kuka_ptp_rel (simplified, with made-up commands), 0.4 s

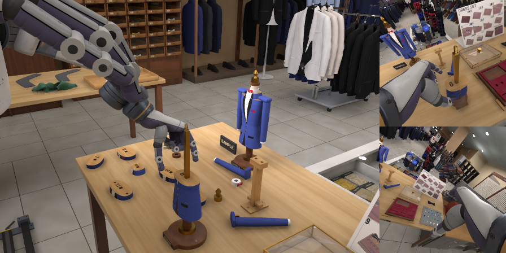R joints 112 99 -79 114 103 -65 -2, 449 -432 1366, 32 12 -94, 89 32 34, 96, tips 15 -12 123, 21 106 124, 4 106 125, -13 107 122, -28 104 102. L joints 59 33 -81 118 20 -86 117, 530 45 1051, 20 -38 -90, -89 -46 0, 53, tips 15 -1 125, 15 -94 126, 6 -43 74, -10 -40 65, -22 -40 58. Torso joints 855. Camera 551 -670 1458, 1 92 -40, 100 -1 0

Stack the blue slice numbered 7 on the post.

R: PTP_REL {A1 -0.06, A2 -0.01, A3 -0.12, A4 -0.42, A5 0.20, A6 0.06, A7 -0.42}
L: PTP_REL {A1 -0.86, A2 22.54, A3 -2.83, A4 9.17, A5 7.32, A6 28.25, A7 -20.91}
L: GRIP(61.8)
L: SET_little({little_x 0.6, little_y 0.8, little_z 1.6})
